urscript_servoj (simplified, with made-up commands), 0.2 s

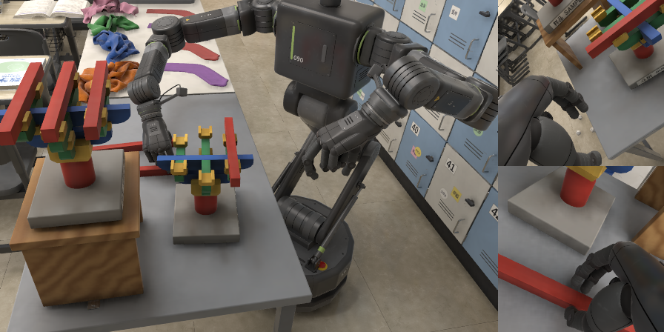R joints 78 43 -87 81 106 -48 -18, 537 -136 833, -20 17 -97, 63 77 0, 25, tips 15 27 124, 24 67 125, 6 65 125, -10 40 66, -21 39 59. L joints 97 62 -70 81 102 -78 -22, 541 351 1072, 0 0 -100, -74 67 0, 50, tips 15 -14 125, 24 -79 125, 7 -79 125, -10 -40 66, -21 -39 59. Torso joints 260. Base. Camera 1171 640 1571, -63 -49 -60, -65 76 5
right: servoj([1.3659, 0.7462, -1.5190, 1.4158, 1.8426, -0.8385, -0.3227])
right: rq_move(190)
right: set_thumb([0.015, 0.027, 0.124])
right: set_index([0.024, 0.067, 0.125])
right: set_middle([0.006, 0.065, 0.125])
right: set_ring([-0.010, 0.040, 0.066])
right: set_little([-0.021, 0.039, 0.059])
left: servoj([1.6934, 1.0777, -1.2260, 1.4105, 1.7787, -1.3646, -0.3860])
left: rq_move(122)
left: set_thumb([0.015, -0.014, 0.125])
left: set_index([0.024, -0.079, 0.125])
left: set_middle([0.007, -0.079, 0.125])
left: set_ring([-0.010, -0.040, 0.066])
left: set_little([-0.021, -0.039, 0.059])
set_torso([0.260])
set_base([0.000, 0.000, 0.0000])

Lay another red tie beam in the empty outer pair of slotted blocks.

right: servoj([1.3613, 0.7384, -1.5508, 1.4018, 1.8576, -0.8052, -0.3444])
right: rq_move(226)
right: set_thumb([0.015, 0.036, 0.124])
right: set_index([0.024, 0.062, 0.125])
right: set_middle([0.006, 0.060, 0.125])
right: set_little([-0.021, 0.040, 0.060])
set_base([0.000, 0.000, -0.0004])
